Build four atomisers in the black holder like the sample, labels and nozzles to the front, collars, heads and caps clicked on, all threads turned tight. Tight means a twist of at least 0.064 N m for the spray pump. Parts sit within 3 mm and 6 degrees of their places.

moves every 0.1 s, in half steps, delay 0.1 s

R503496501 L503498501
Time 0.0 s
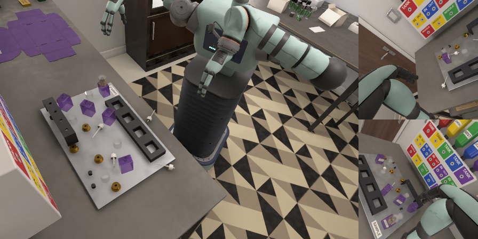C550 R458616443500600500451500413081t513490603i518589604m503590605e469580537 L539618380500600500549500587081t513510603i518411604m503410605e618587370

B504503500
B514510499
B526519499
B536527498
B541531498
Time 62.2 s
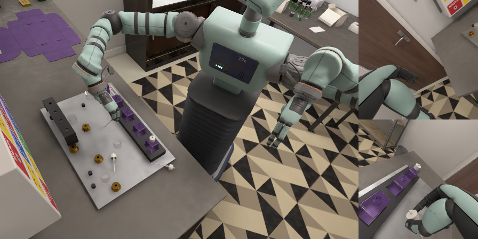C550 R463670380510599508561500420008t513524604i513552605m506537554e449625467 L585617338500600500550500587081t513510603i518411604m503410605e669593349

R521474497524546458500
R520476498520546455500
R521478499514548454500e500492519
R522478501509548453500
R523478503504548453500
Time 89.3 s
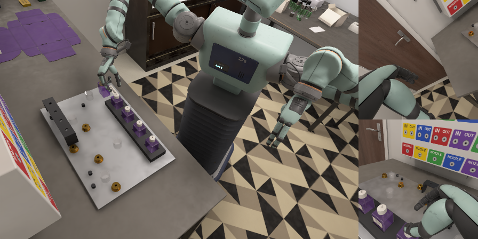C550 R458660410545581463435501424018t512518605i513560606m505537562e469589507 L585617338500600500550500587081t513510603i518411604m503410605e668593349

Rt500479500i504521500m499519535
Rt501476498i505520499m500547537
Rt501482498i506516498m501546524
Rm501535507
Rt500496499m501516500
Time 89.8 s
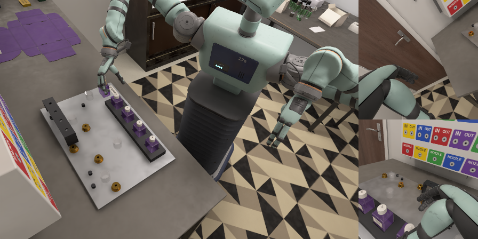C550 R458660410545581463435501424079t513492604i519588605m505579606e469589507 L585617338500600500550500587081t513510603i518411604m503410605e668593349

hold
hold
Rm500501500
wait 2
R501494502502486503500t500504501i500499500m500499500
R502490499507468508500t500511501i500493500m500493500
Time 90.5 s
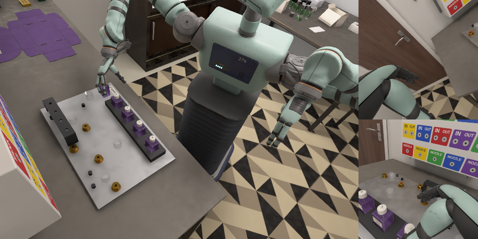C550 R458660410545582464436501423081t513490603i520588605m506590605e468590507 L585617338500600500550500587081t513510603i518411604m503410605e668593349

R502490496509452511500t500516501i500489500m500488500
R502494496511442514500t500513500i500491499m500488500
R502496496509438515500t500511500i500490500m500488500
R505496497508436516500t500512500i500488500m500488500
R505496497505436520500t500507500i500488500m500488500
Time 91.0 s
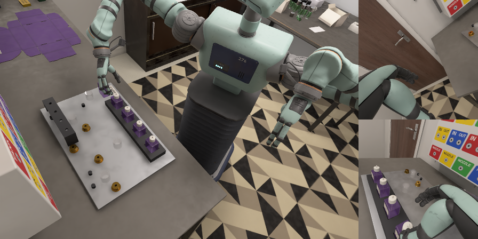C550 R458660410545589494480503402052t513508605i520573605m506574605e462595500 L585617338500600500550500587081t513510603i518411604m503410605e668593349

R506498499503436521500t500505500i500496500m500495500
R506498499502436520500t500503500i500497500m500495500
R506498499500438519500m500499500
R506498499497438518500t500501500i500498500m500498500
R507500500495436519500t500502500i500498500m500498500
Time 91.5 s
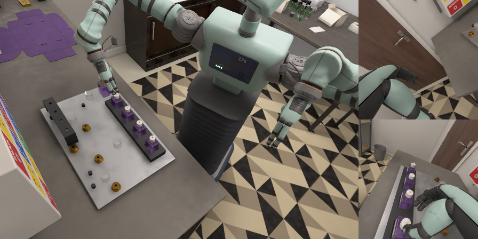C550 R459660410523596517539506408036t513516605i520563605m505564605e456598490 L585617338500600500550500587081t513510603i518411604m503410605e668593349

R508500502492436519500t500501500i500499500
R507500503490438518500t499500500
R505500504489438516500t500499500
R507502503488436514500e493498474
R507502503486436511500
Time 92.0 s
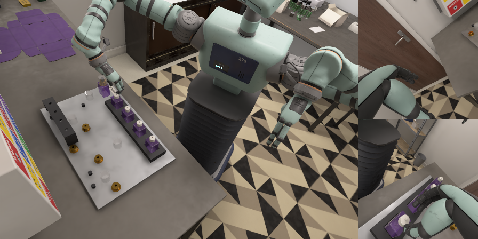C550 R459661410497599514584510446034t512516605i520562605m505562605e454599483 L585617338500600500550500587081t513510603i518411604m503410605e669593349

R505502504483436510500
R503506505482438509500
R503506505484442508500
R505510504489454504500
R504510502491468501500
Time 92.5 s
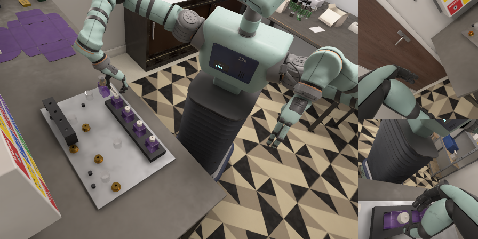C550 R460663410486599493599514499034t513516605i520562605m505562605e453600480 L585617338500600500550500587081t513510603i518411604m503410605e669593349

R502506503496484500500
R502500503
hold
hold
R501512502498488501500t500502500i500499500m500499500
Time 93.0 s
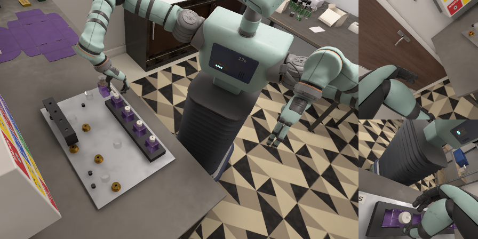C550 R460665410487599489599514509034t513516605i520562605m505562605e452601480 L585617338500600500550500587081t513510603i518411604m503410605e669593349

R501526502498474501500t500506499i500497499m500497499
R500532500500472500500t500502500i500498500m500498500
R500528500500478500500t500502500m500499500
R503516501500488500500t500505499i500497500m500498500
R504502502t500501500i500499500m500499500
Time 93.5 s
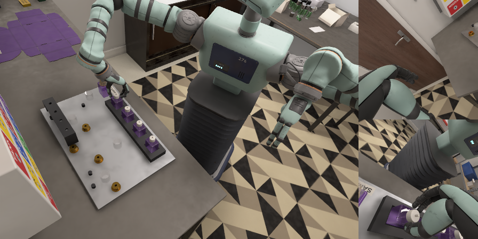C550 R460672410490598486595514528027t513520604i520560605m505560605e451604476 L585617338500600500550500587081t513510603i518411604m503410605e669593349

Rt500499500
hold
Rt500501500i500498500m500498500
Rt500504500i500495500m500496500
Rm500496500
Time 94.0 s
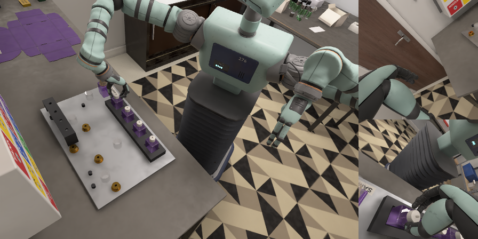C550 R460672410490598486595514528024t513521604i520557605m505558605e451604476 L585617338500600500550500587081t513510603i518411604m503410605e669593349

Rt500504500i500495500m500495500
Rt500503500i500495500m500495500
Rt500499500i500495500m500495500
Rt500499500i500499500m500499500
Rt500506499i499498499m500499499
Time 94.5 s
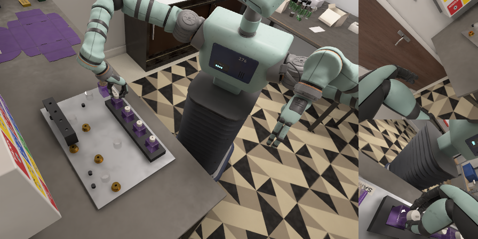C550 R460672410490598486595514528018t513522605i520552606m505552605e451604476 L585617338500600500550500587081t513510603i518411604m503410605e669593349

Rt501513497i499497498m500498498
Rt501515496i499494498m500495498
R501496502500506500500
R503496501500544500500i499493498m499494498
R503498498498586501500
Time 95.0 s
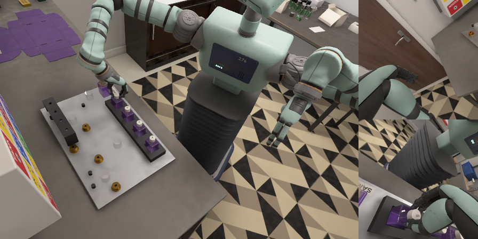C550 R460672410488598488598514515014t512525604i520552605m505552605e451603478 L585617338500600500550500587081t513510603i518411604m503410605e669593349

R503498498498606501500
R502496499500610500500
R502496499500610500500
R501496497498610501500
R501496497498610501500
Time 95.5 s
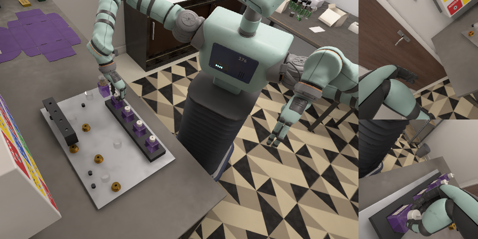C550 R460672410482598503571515431014t512525604i520552605m505552605e455600489 L585617338500600500550500587081t513510603i518411604m503410605e669593349

R499496498498608501500
R499496498499606498500
R499496498499606498500
R499496498498606501500
R497496499499610503500
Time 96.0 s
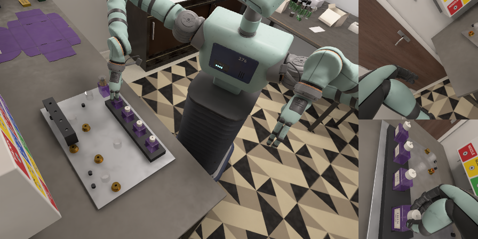C550 R460672410495598518470515406014t512525604i520552605m505552605e457598492 L585617338500600500550500587081t513510603i518411604m503410605e668593349

R497496502498612501500e480512447
R497496502498610501500
R498496501501610502500
R499496503503606501500
R499496503503568501500
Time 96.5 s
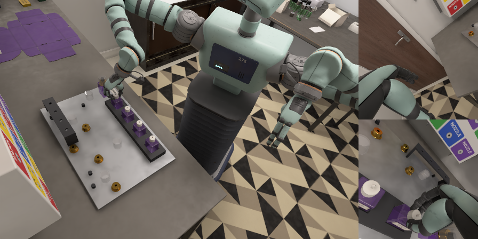C550 R459672410512598513404515477014t512525604i520552605m505552605e452601476 L585617338500600500550500587081t513510603i518411604m503410605e668593349

R502496503501526502500
hold
R502496503
hold
hold
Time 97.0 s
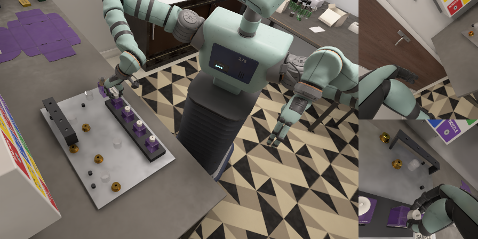C550 R459672410512598512402514488014t512525604i520552605m505552605e451602474 L585617338500600500550500587081t513510603i518411604m503410605e669593349

Rt502507498i499496499m500497499
R501498502502498499500t500501500i500499500m500499500
Rt500499500i500501500m500501500
R501496502500490500500t500499500i500502500m500502500
R503496501499452498500t500498500i500502500m500502500
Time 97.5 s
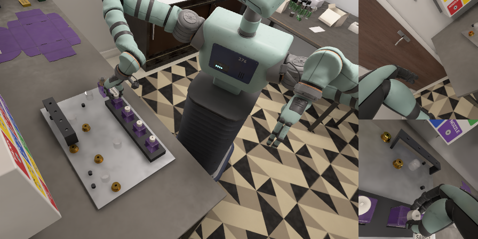C550 R459672410512598513402514485018t512523604i520553605m505553605e451602474 L585617338500600500550500587081t513510603i518411604m503410605e668593349

R504496500499414498500t500498500i500503500m500503500
R505496501500396500500t500496500i500505500m500505500
R504496502498390501500
R503498501498388501500t501498500
R504498502500390500500m501501500
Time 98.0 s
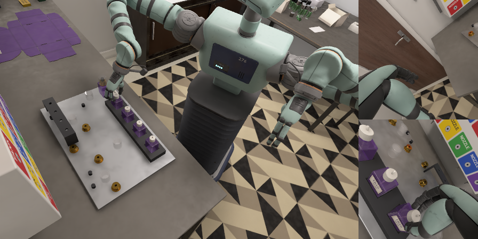C550 R460672410497598518454515412027t512519604i520559605m505559605e456599490 L585617338500600500550500587081t513510603i518411604m503410605e668593349

R504496502499394498500
R504496502499394498500i500501500
R502496503497394499500
R502496503497392499500
R502496503500390500500
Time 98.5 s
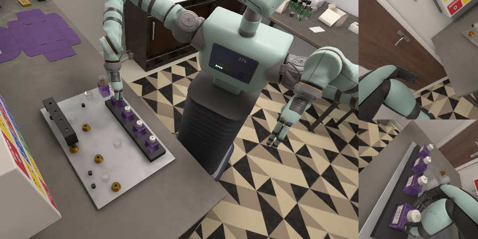C550 R460672410483598507550515414027t513519604i520559605m506559605e457598493 L585617338500600500550500587081t513510603i518411604m503410605e668593349

R502496503500390500500
R504496502499390498500e479516450
R502498503500390500500
R500498504500392500500
R500498504500396500500
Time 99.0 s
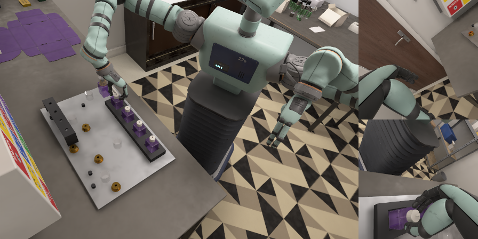C550 R460672410485598490598514489028t513519604i520560605m506559605e453601484 L585617338500600500550500587081t513510603i518411604m503410605e668593349

R501496502501432502500
R501496502501474502500
hold
hold
hold
